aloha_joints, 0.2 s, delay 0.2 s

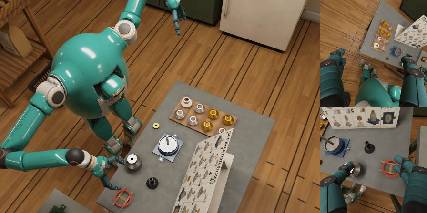R joints 25 84 -12 126 -102 55 -68, 458 -288 154, 53 35 -77, 44 -89 -10, 94, tips 0 -56 146, 12 55 147, -12 55 147. L joints 84 130 -30 120 -49 93 -27, 280 376 441, 41 -8 -91, 49 -82 29, 126, tips 0 75 145, 12 -74 147, -12 -74 147. Torso joints 473. Base. Camera 951 -455 1397, -40 37 -84, 76 65 -7
[1.463, 2.266, -0.521, 2.089, -0.861, 1.617, -0.465, 1.00, 0.000, 0.075, 0.145, 0.012, -0.074, 0.147, -0.012, -0.074, 0.147, 0.432, 1.473, -0.216, 2.191, -1.776, 0.958, -1.191, 0.75, 0.000, -0.056, 0.146, 0.012, 0.055, 0.147, -0.012, 0.055, 0.147, 0.473, 0.000, 0.000, 0.000]

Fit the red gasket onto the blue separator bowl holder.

[1.463, 2.266, -0.521, 2.088, -0.861, 1.617, -0.466, 1.00, 0.000, 0.075, 0.145, 0.012, -0.074, 0.147, -0.012, -0.074, 0.147, 0.640, 1.355, -0.448, 2.079, -2.030, 1.213, -1.031, 0.74, 0.000, -0.057, 0.145, 0.012, 0.055, 0.146, -0.012, 0.055, 0.146, 0.473, 0.000, 0.000, 0.000]
